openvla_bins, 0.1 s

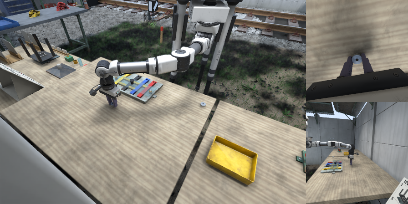R -226 9 837, 0 71 70, -85 -36 37, 27. Base. Camera 615, 0 -72 -70

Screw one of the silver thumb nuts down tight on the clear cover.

128 117 123 128 124 124 0 128 128 128
